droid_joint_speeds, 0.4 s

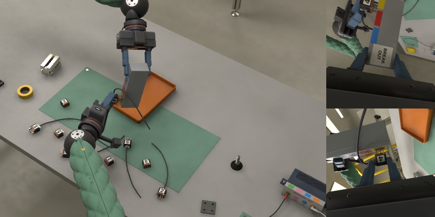R joints 91 19 -102 124 -7 -40 18, 600 287 218, 43 89 -13, -22 -4 -98, 30. L joints -42 113 41 110 161 -57 -63, 686 315 310, -2 -84 -55, 96 13 -23, 56. Torso joints 648. Camera 624 -782 1411, 9 65 -76, 99 -10 3

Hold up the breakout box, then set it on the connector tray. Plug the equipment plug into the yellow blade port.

[-0.02, 0.00, 0.01, -0.02, -0.01, 0.02, 0.00, 1.00, 0.00, 0.00, 0.00, -0.01, 0.02, -0.02, 0.01, 0.59, 0.000]
